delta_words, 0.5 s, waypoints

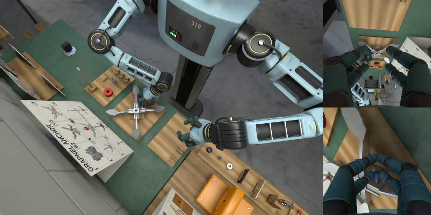R -79 814 375, -50 87 -4, 86 50 11, 0, tips 19 -5 130, 19 6 130, -19 11 131, -19 -12 131. L 112 605 156, -38 89 27, -58 0 -81, 30, tips 18 23 131, 19 -23 131, -19 -24 131, -19 23 131. Base. Camera 843, 3 92 38, 100 -3 0

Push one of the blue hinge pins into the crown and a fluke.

R near 6 tipaway 0t500520487i500470478m500466477r500533478 L right 0 tipnear 1 cw 1 open 1i500500500m500500500r500500500 B500500500
